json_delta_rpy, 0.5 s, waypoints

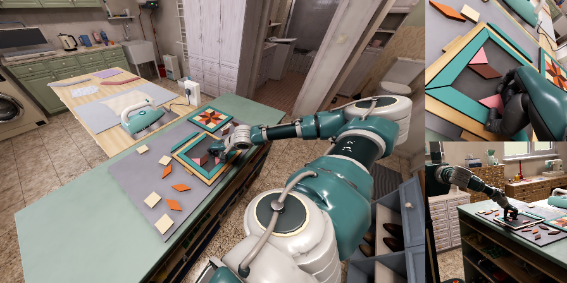R 377 -405 29, -1 1 -100, 100 3 -1, 17, tips 16 24 107, 17 67 108, 7 45 63, -10 42 56, -22 41 51. Base. Head -48 44. Camera 106 -67 573, 48 -54 -70, -75 -66 0

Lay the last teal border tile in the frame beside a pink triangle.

{"arm": {"position": {"x": 35.7, "y": 5.0, "z": 20.0}, "grip": 0.26, "thumb": {"thumb_x": 0.1, "thumb_y": -5.2, "thumb_z": -1.1}, "index": {"index_x": -1.0, "index_y": 6.8, "index_z": 0.0}, "middle": {"middle_x": 0.0, "middle_y": -2.3, "middle_z": 7.4}, "ring": {"ring_x": 0.0, "ring_y": -1.0, "ring_z": 4.0}, "little": {"little_x": 0.9, "little_y": -2.2, "little_z": 4.2}}, "base": {"forward": -0.2, "left": -0.3, "turn_left": 0.0}, "head": {"pan": 0.5, "tilt": 0.1}}
